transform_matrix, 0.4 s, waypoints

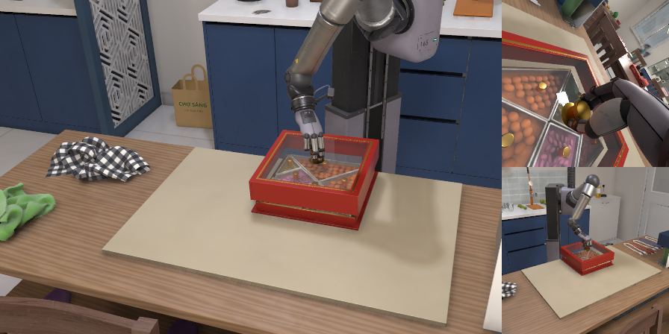R 169 -464 127, 7 -1 -100, 89 -45 7, 17, tips 13 22 105, 20 53 106, 5 49 106, -8 36 47. Base. Camera 1122 -1307 852, -71 48 -51, 59 81 -6
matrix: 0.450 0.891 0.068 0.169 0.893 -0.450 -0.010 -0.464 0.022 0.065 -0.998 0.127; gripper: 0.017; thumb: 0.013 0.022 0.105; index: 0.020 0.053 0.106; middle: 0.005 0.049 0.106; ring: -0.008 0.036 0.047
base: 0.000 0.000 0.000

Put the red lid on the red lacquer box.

matrix: 0.449 0.889 0.086 0.166 0.889 -0.455 0.059 -0.476 0.092 0.050 -0.995 0.128; gripper: 0.002; thumb: 0.014 0.035 0.101; index: 0.019 0.045 0.104; middle: 0.005 0.044 0.104
